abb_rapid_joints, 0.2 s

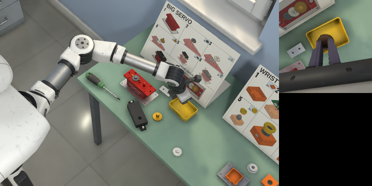R joints -19 93 99 85 101 67 -50, 838 -259 94, 31 -13 -94, -35 -94 2, 12. Torso joints 585. Camera 8 -647 1494, 43 33 -84, 66 -75 5
MoveAbsJ [-18.5,92.6,98.8,84.9,100.8,67.5,-49.6], vmax, fine, tool0;
g_MoveTo 12.3;
Set_torso [585.0];

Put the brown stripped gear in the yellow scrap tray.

MoveAbsJ [-18.2,92.5,99.2,85.0,101.8,66.2,-46.8], vmax, fine, tool0;
g_MoveTo 0.0;
